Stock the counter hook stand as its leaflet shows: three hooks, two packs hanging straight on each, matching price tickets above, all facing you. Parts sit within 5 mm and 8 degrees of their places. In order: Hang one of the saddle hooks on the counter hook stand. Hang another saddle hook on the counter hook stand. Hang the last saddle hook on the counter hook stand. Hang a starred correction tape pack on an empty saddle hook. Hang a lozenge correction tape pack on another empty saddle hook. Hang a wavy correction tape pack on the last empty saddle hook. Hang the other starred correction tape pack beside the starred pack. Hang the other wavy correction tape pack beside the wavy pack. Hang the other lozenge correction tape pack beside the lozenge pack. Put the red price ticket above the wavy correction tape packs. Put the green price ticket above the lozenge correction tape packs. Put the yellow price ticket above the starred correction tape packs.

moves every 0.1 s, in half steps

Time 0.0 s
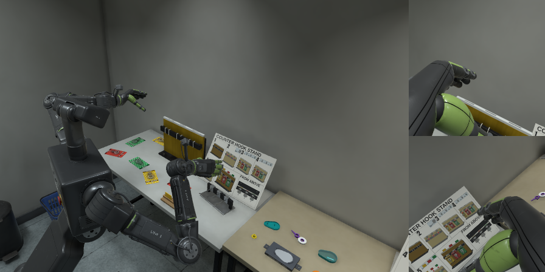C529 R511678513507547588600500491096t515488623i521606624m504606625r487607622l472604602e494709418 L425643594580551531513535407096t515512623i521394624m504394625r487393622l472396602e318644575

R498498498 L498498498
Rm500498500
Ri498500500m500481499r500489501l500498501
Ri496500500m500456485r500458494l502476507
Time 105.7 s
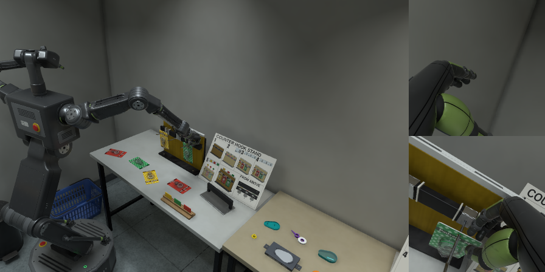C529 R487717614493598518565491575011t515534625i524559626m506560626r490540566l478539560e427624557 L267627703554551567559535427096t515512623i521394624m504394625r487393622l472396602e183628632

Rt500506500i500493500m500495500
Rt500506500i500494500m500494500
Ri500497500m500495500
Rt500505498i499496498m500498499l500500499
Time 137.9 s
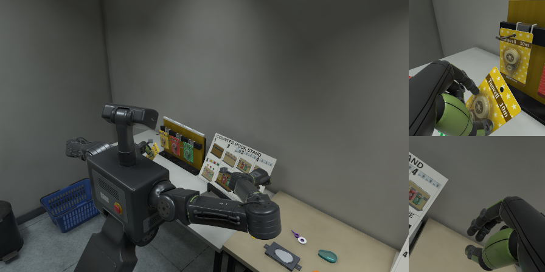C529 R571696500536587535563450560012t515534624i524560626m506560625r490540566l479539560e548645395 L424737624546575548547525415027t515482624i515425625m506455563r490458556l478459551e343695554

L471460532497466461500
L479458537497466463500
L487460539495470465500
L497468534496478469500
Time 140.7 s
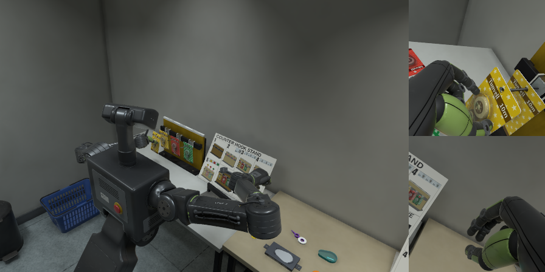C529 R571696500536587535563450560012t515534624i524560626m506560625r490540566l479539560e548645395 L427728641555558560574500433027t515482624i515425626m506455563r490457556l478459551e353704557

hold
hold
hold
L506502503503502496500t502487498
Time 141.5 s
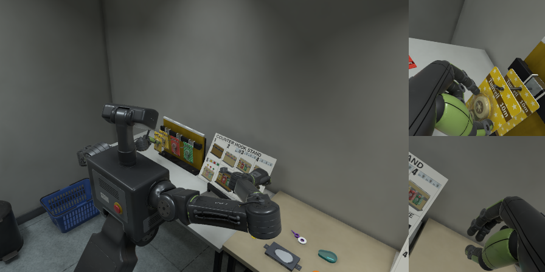C529 R571696500536587535563450560012t515534624i524560626m506560625r490540566l479539560e548645395 L430730644560549564573499432027t516482624i515425626m506455563r490457556l478459551e356709556

L519504523516500486500
L519504521516500486500
L516502518514500486500
L509500509509500493500
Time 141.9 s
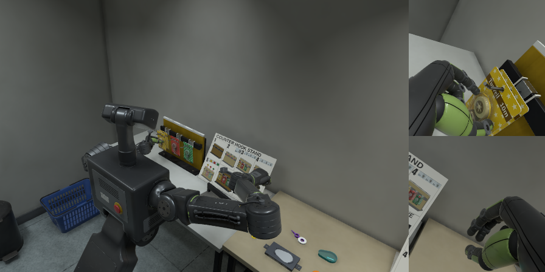C529 R571696500536587535563450560012t515534624i524560626m506560625r490540566l479539560e548645395 L435731649564535568573499432027t516482624i515425626m506455563r490457556l478459551e361715555

hold
hold
hold
L498502502502498498500e509516491
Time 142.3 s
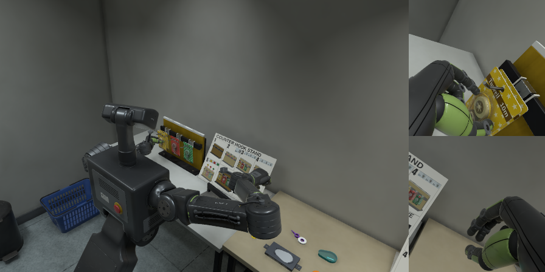C529 R571696500536587535563450560012t515534624i524560626m506560625r490540566l479539560e548645395 L435731649564535569573500432027t516482624i515425626m506455563r490457556l478459551e362716554

L498506502502496498500t501490498i501510498e516524486
L498506500t500497500i500503500
L498500500502498500500t500501500i500499500
Lt500503500i500497500
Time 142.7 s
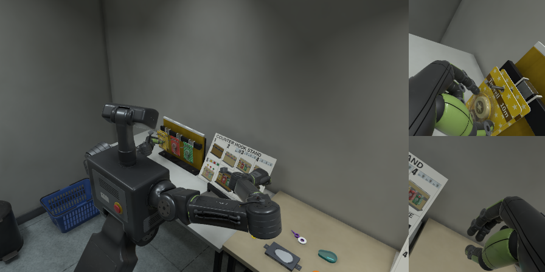C529 R571696500536587535563450560012t515534624i524560626m506560625r490540566l479539560e548644395 L435732650563533570574501433030t516484625i515424626m506455563r490457556l478459551e364719553

Lt500504500i500495500
Lt499507500i500492500m500501505r500501502l500501502
Lt499505500i500494500m500502507r500502506l500502505
Li500497500m500502508r500501504l500501504
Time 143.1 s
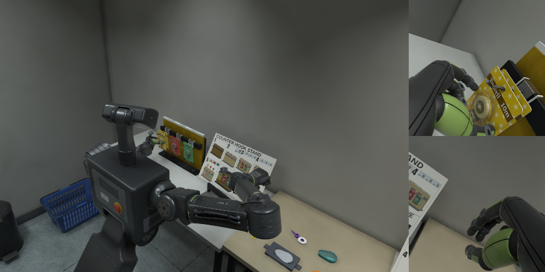C529 R571696500536587535563450560012t515534624i524560626m506560625r490540566l479539560e548644395 L435732650563533570574501433039t515490624i515416626m506457568r490459560l478460555e364719553

L497496495m500500506r500501503
L488496484t500499500m500499504r500500502l501500502e488506486
L476494472e479514473
L468494465r500500502l500500502e474516466
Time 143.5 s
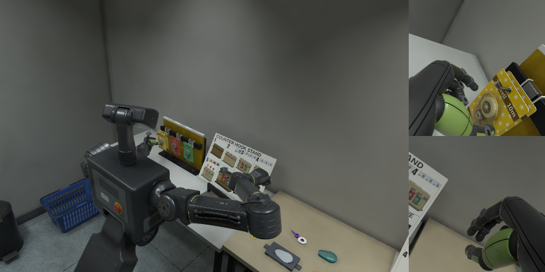C529 R571696500536587535563450560012t515534624i524560626m506560625r490540566l479539560e548644395 L431731646563534570574500433038t515490624i515416626m506456573r490459563l479460557e361721550

L468492467m500500501r500500502l500500502e474512466
L481494479r500500502e485508478
Lr500500502
Ll501500501
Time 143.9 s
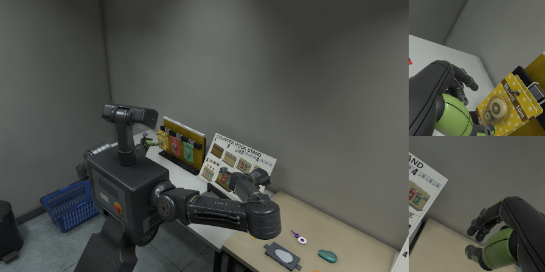C529 R571696500536587535563450560012t515534624i524560626m506560625r490540566l479539560e548644395 L428731642563533570574501433038t515490624i515416626m506456574r490459565l478460559e358722545

Lr500501501
hold
hold
L489496494497504508500t500503500i500497500
L477494493493508519500
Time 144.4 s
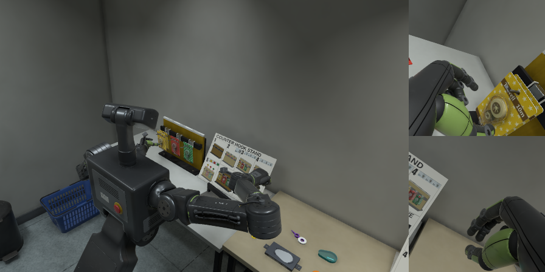C529 R571696500536587535563450560012t515534624i524560626m506560625r490540566l479539560e548644395 L427731642563536569574502432039t515490624i515416626m506456574r490460566l479460559e356721545

L473496508490512531500t500503500
L470502528487516539500
L466508544486520544500
L461514549486522546500
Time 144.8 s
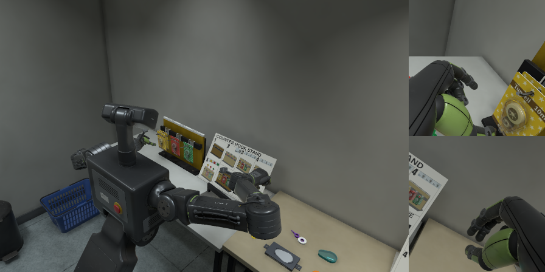C529 R571696500536587535563450560012t515534624i524560626m506560625r490540566l479539560e548644395 L420733647557559558563514423043t515492624i515413626m506456574r490460566l479460559e350708551

L455518546486522546500
L450518542486522546500
L445518535486522546500
L439520530486522544500
